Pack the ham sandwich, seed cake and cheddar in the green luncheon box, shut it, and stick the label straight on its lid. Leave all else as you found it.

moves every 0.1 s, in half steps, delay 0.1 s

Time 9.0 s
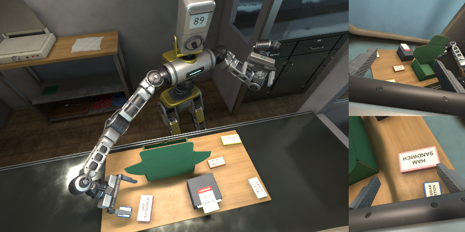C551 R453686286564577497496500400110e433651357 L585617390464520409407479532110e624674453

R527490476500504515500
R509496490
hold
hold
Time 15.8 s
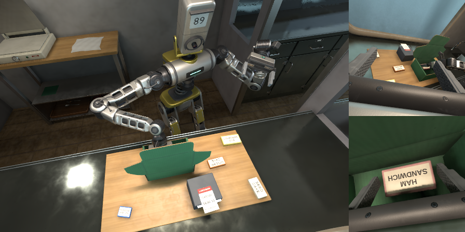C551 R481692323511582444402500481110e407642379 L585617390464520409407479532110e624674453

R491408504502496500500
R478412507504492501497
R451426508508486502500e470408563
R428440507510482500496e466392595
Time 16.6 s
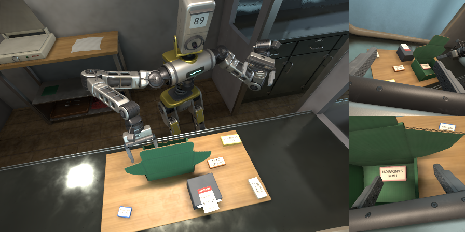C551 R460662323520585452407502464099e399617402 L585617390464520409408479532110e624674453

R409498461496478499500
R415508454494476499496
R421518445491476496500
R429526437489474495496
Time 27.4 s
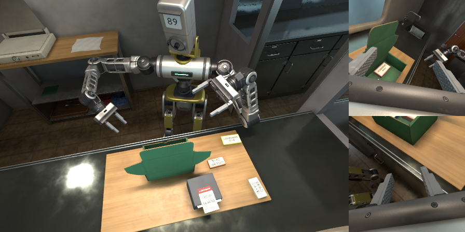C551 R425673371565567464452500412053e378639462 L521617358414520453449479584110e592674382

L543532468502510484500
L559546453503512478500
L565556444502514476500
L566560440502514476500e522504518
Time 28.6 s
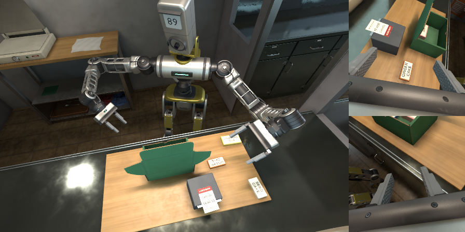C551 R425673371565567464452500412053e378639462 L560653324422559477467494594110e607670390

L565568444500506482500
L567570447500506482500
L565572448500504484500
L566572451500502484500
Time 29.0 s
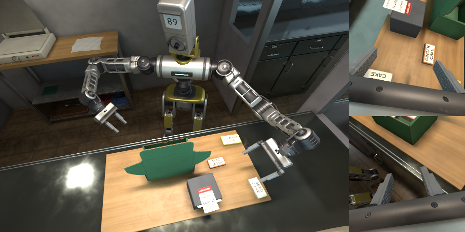C551 R425673371565567464452500412053e378639462 L574668312430569482472497596110e608663387

L565570454500502484500
L554560464500502485500
L541544475499500489500
L522524487
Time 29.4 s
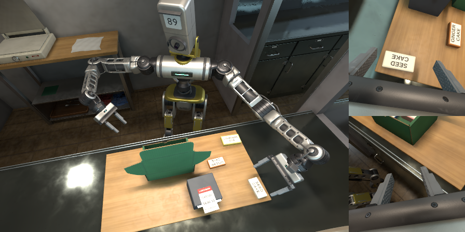C551 R425673371565567464452500412053e378639462 L588683303437576483474500596110e604656380

hold
hold
hold
L495518497
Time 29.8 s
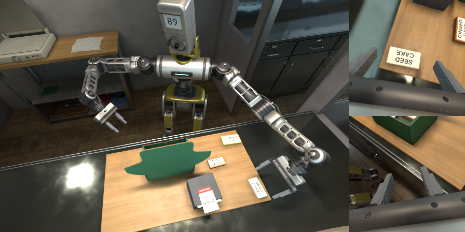C551 R425673371565567464452500412053e378639462 L589684302438576483473500596110e603655380

L489536495
L484546496
L484544496500502500496
L486536497
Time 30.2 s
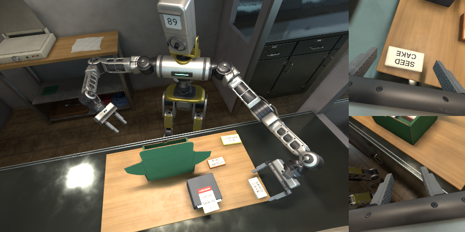C551 R425673371565567464452500412053e378639462 L586693301438576483474500597106e602659380

L491528496500500500495
L492524498
L492522498
hold
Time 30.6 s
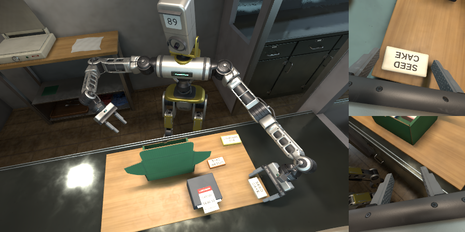C551 R425673371565567464452500412053e378639462 L584698301438576483474500597101e600660380

hold
L500500500
L500500500500500500481
hold
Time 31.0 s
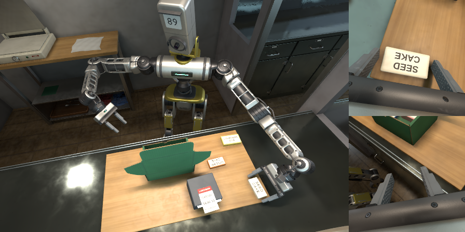C551 R425673371565567464452500412053e378639462 L584699301438576483474500597100e600661380

hold
L500500500500500500497
hold
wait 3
L502476500
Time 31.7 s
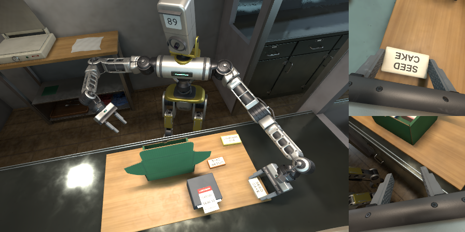C551 R425673371565567464452500412053e378639462 L584699301438576483474500597083e600661380

L503454503500498498500
L492446508502490492500
L476452513505480487500e521522524
L462456519506474485500
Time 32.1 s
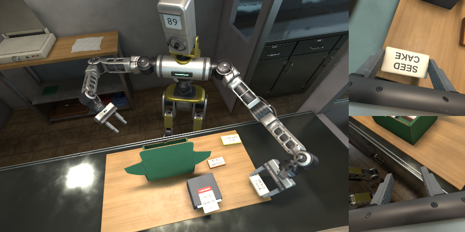C551 R425673371565567464452500412053e378639462 L582689302444580480466500594083e604662383

L452458527506470485500
L446462534508468485500
L441464537509468488500
L439468538509468490500
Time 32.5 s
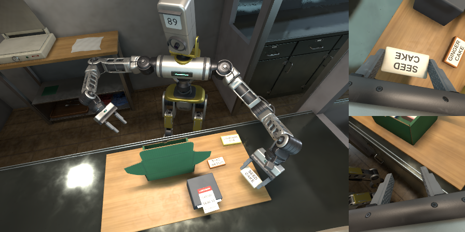C551 R425673371565567464452500412053e378639462 L570680309459587473445500584083e607665387

L434472541508468492500
L431476547506466493500
L426478548505466495500e488496489
L424482547505466497500e488484483
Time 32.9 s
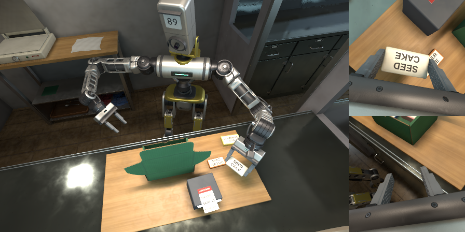C551 R425673371565567464452500412053e378639462 L557675318471590468428501569083e606666386

L422484547505464497500e487472478
L418488546504464499500e484464473
L415490545501464502500e473456467
L412494540500464502500e466460465
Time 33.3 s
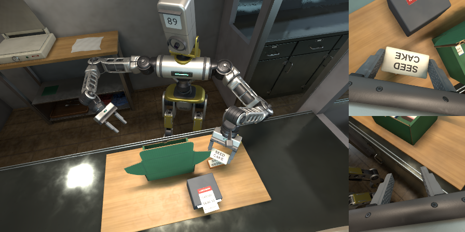C551 R425673371565567464452500412053e378639462 L540672328481592464412501548083e603660381

L409494535498464501500e452454459
L408498531497466503500e442448459
L405500524493466504500e432446460
L404502513491466504500e412456464
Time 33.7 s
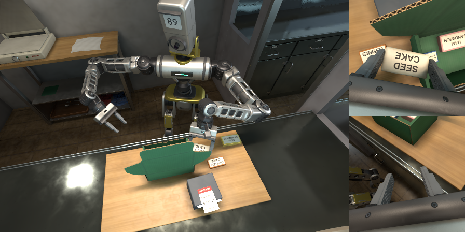C551 R425673371565567464452500412053e378639462 L520671335490590458403500523083e592650373

L404506503489466501500e403460469
L404508488485468502500e394468478
L405508474483470502500e390484487
L411508459482474500500
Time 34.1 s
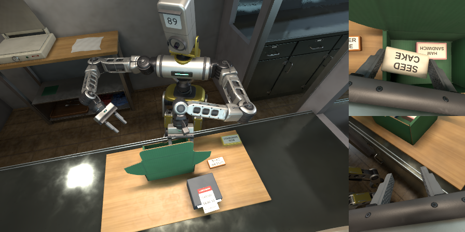C551 R425673371565567464452500412053e378639462 L498673334501585448400500498083e571641366

L419508451480478499500
L435506453484484500500
L456504460488490499500
L479502476492494500500
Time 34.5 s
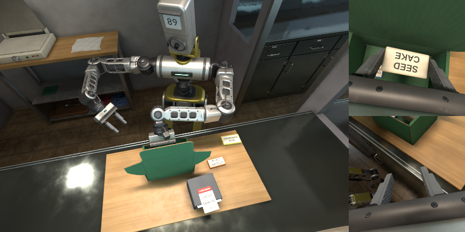C551 R425673371565567464452500412053e378639462 L481674324512577438402501482083e546639367

hold
hold
hold
L498524500
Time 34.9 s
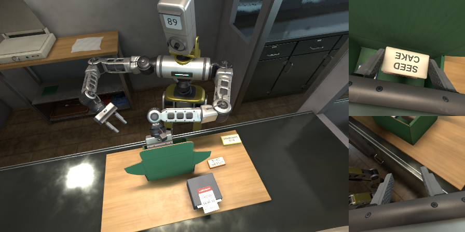C551 R425673371565567464452500412053e378639462 L481675323512576437402500481083e545639367

L498546500
L500560500
L500564500
L500552500
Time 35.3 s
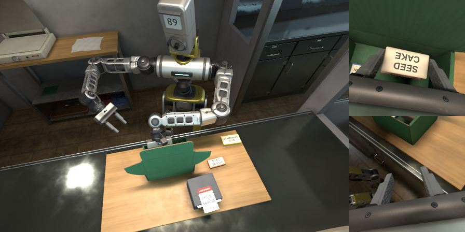C551 R425673371565567464452500412053e378639462 L480687323512576437402500481083e545646368

L500534500
L500522500
L500516500500500500515
hold
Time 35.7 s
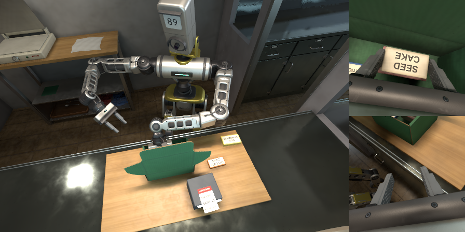C551 R425673371565567464452500412053e378639462 L480692322512576437402500481083e545648368

hold
hold
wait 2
R509490471499502498500 L500474500
R521480441499502498505 L500446500
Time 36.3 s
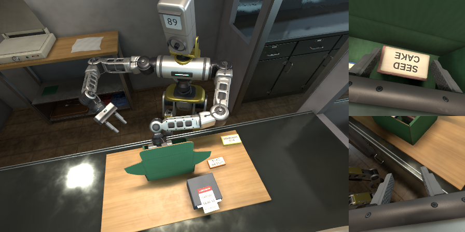C551 R425672369565566463451500413053e378641460 L480691323512576437402500481098e545648368

R529472419499504496500 L502426500
R533468407497506495504 L507418504500502500497
R535466402495506495500 L523422514500512500500
R535466400495506495504 L543436527498524501495
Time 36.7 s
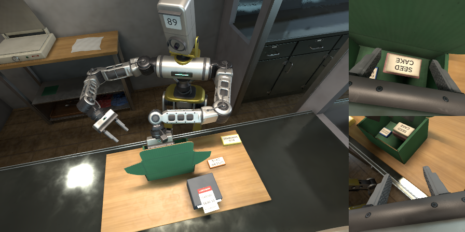C551 R431667352566564461449500414062e379646445 L481676324511576436401499483095e546641367

R535466400495504495500e532500405 L562450534495530503500
R535466402495504495500e539496409 L573462537493532502493
R535466402497506497500e547496411 L582470535493532502500
R534468403497506497500e550486416 L585476532491532502493
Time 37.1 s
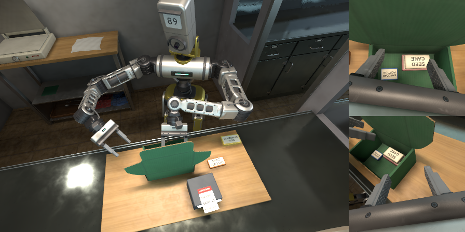C551 R440658328568560457446500416066e390648419 L498664332492573432400497509083e573636366

R529474419497504497500e546484433 L588480526491532502500
R519480439497504497500e540490448 L590482520489532501493
R508490467e520492476 L586484511489530503500
R502496490e505500495 L580484501487530503500
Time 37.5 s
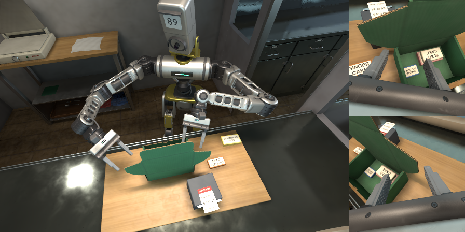C551 R445654314568558455444500417066e398645407 L517660336474567430405497533069e602638377

Re500504500 L566484490487532503500
L553480478487530503500
L532478471489524503500
L515480473491518502497
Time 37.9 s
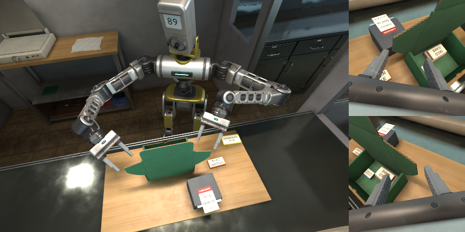C551 R445654314568558454444500417066e398645407 L529655333457559432415499553069e619639392

L504488484
L500496494498502501500
hold
L502500500
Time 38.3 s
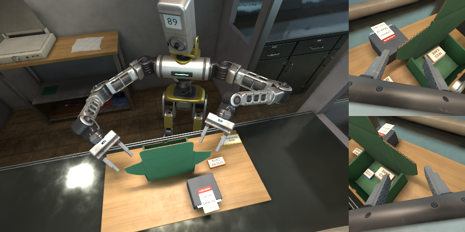C551 R445654314568558454444500417066e398645407 L529654330454557432417500556066e620639393

hold
hold
hold
R520506486 L484508480
R540514473 L471516460
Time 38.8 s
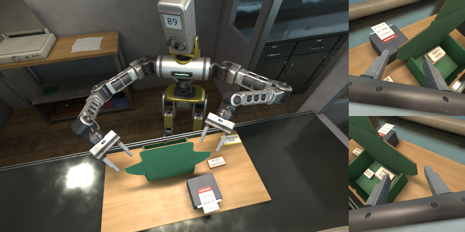C551 R445654314568558454444500417066e399646406 L529654330454557432417500556066e619640392

R549520467 L465520452
R545518470501504502491 L468518457502498499491
R525510490505514505500 L480510481507486496500
R504504507508526510492 L492504506512474493491
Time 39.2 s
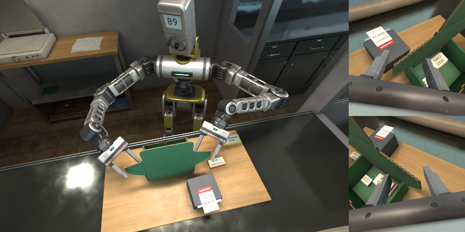C551 R455658308566559453442500418057e404645402 L522658321456559432416500554057e611641383

R495502521511532513500 L495498521515470491500
R498498526511532513493 L492498525516468492490
R504498526514532512500 L488500524516468494493
R514500526514530510493 L482500522516468496496e442472467
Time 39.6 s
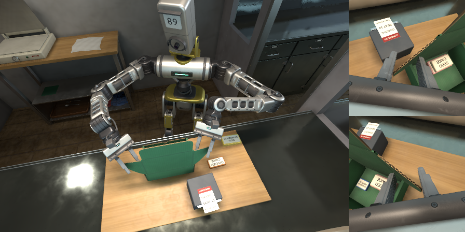C551 R454658312547568444424500435042e399640405 L521658325476569431406500533039e601638376

R516500525516530510500 L479500519517468496500e436472467
R517498523516532510486 L477498517519466497487
R520498519516532508500 L476498513519466499500
R522498518516532508491 L475498508517468498491
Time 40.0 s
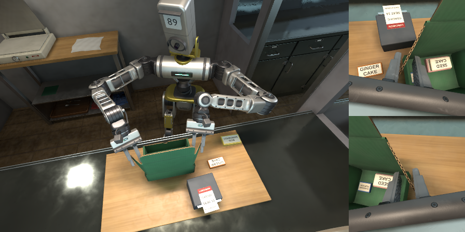C551 R457658317529578444411500455022e401635403 L517658328494578438400500509023e588633370

R521498514513534505500 L478500507513466499500e442478483
R518500509508536502500 L481500503508466500500e451468490
R513500505502530500500 L485498500504472501500e462464497
R509500504502522500500 L490500500500478500500e475470500
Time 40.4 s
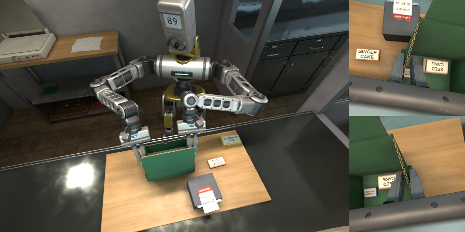C551 R461658319514583445403500476013e405631400 L513658329508583444401500486014e578629368

R506500501 L494500499500488500500e485482500
R504500499500502500500
L500500500500500500500
R500500500500500500487 L500498500500500500486
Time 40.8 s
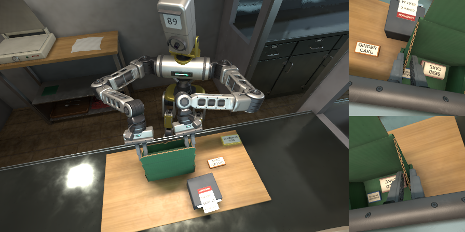C551 R462658320508583445401500486013e407630399 L511658329514583446403500476014e574624368

hold
hold
hold
R498502501498502500500 L500500502498500500500
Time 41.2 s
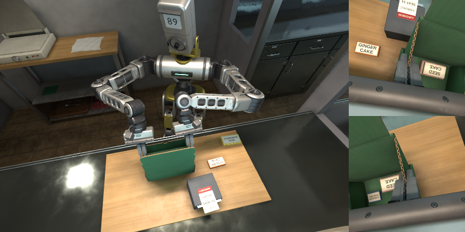C551 R462658320508583445401500486002e407630399 L511658329514583446403500476002e574624368

R496504507490502498500 L500504508490500500500e503488503
R495508513482500498500 L499508514482500498500e503478505
R493512519476500496500 L497510520476498496500e497482503
R494516523470502495500 L496514524470498495500e487482503
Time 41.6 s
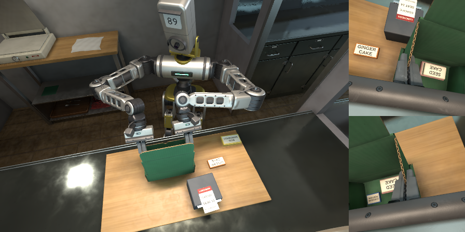C551 R462659322510575435401501485002e402633403 L511659332515575436403499477002e575621368

R494520525468502494500 L496518526468498494500e481476503
R494522525468502494500 L496520526468498494500e472474503
R495524521471500493500 L496522524470500495500e464476503
R495524519473500493500 L497522522472500495500e460480502
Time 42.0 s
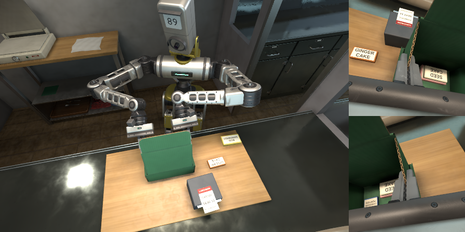C551 R461663328513554417401502485002e393641412 L510663337518555418403498477002e568616369

R494522517479502495500 L498520518478498497500e460486502
R497518514486502497500 L497516512484498498500e467492502
R498512508496500499500 L498510508e485496500
R499508504502500499500
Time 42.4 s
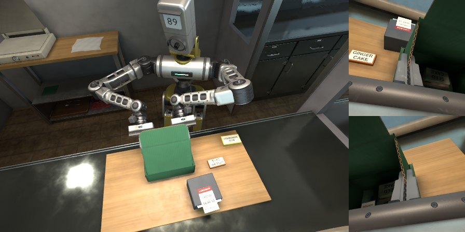C551 R460666330515541410401502485002e390647417 L509666339520542411403497477002e561613369

L501504502504500501500
hold
R500500500500500500500
hold
hold
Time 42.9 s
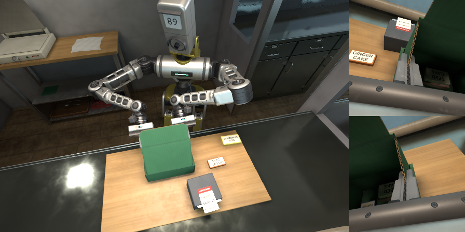C551 R460666330515541410401502484002e390647417 L509666340520541411403498477002e561613369

hold
R500500500500500500522
hold
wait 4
R500498502
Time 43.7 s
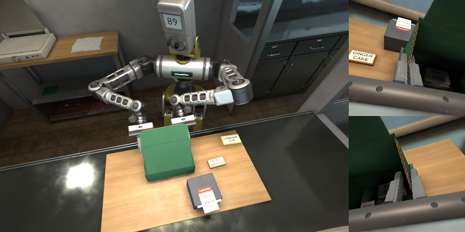C551 R460666330515541410401502485024e390647417 L509666340520541411403497477002e561613369

R497492522504502499500
R493482546506502500500
R491474553510502492500
R490474547518502484500
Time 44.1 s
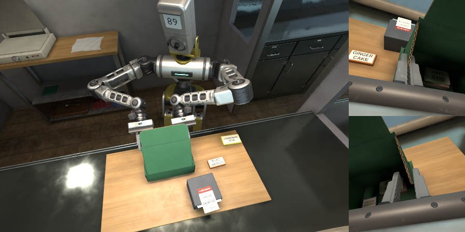C551 R459664337515544411401504486024e388645421 L509666340520541411403497477002e561613369

R493478537524504479500
R495482530526506478503
R496484524527506476500
R493484521529504476500e493476513
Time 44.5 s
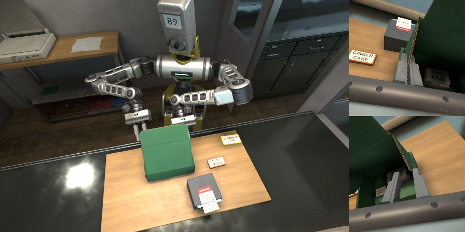C551 R457659344519555418402519490024e386641425 L509666340520542411403497477002e561613369

R493482519529504476500
R495480519527506476505
R494482517529506476500
R492482515529506476500
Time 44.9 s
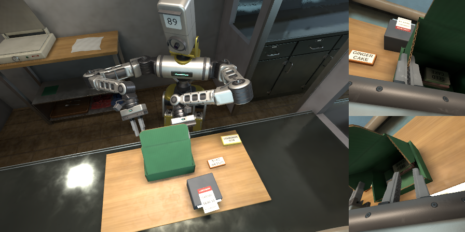C551 R456655349528568432408540502029e384637427 L509666340520542411403497477002e561613369

R493482513527506476500
R492482508527506476504
R493482504529506476500
R493480502529508476503
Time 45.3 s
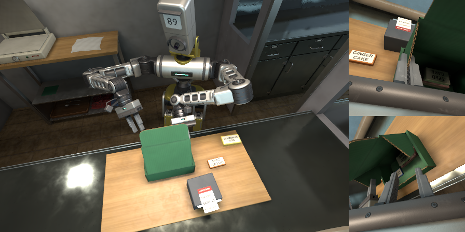C551 R454651351539574446418554516033e384636427 L509666340520542411403497477002e561613369

R492480498527508476500
R492480492527506476500
R493482486527506476500
R496484483525508475505
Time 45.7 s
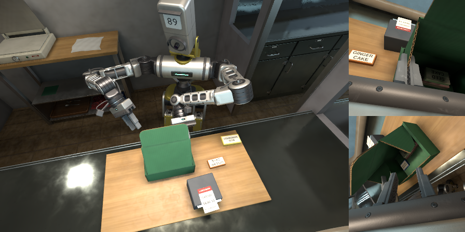C551 R452646350550576460430563533036e386635424 L509666340520542411403497477002e561613369

R497484481525508475500
R498484477527506476500
R498484475527506476500
R500486475525506475503
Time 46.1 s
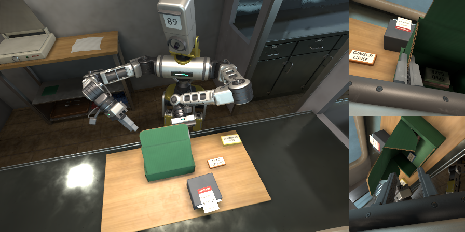C551 R452643346561573470443567547041e388635420 L509666340520542411403497477002e561613369

R502488474525506475500
R504488474525506473500
R506488477527506474500
R508488477527506476500
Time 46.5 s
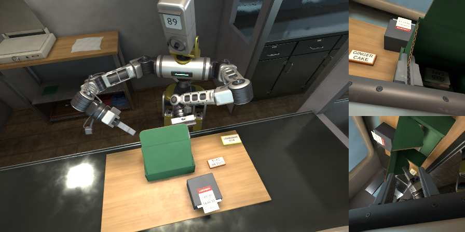C551 R452640341574565481458566563044e392636413 L509666340520542411403497477002e561613370

R509486480527504476500
R509486482527504476500
R509488482527504476500
R508488484527504476500
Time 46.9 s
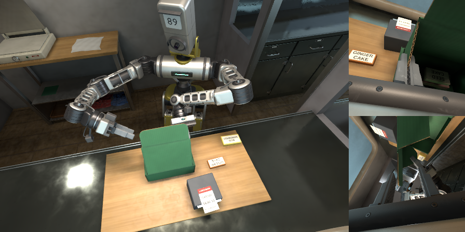C551 R454637336585553491473557577044e398637407 L509666340520542411403497477002e561613370

R507490487521502481500
R506492491516502485500
R506496493511502490500
hold
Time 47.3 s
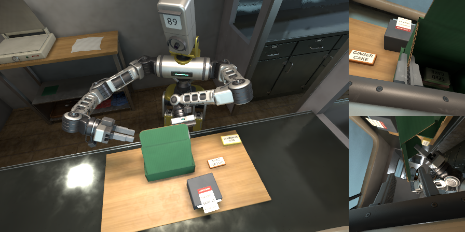C551 R455634333592539497483546587044e402638402 L509666340520542411403497477002e561613370

R500500500
hold
hold
R513506499
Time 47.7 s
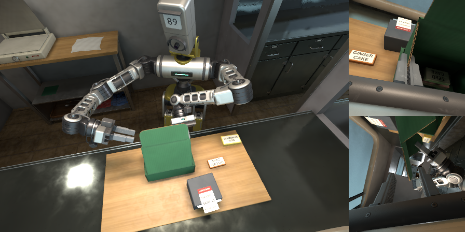C551 R455634333592539497483545587044e402638402 L509666340520542411403497477002e561613369

R530514497500498500493
R538518497
R538516497500500500492
R535514499
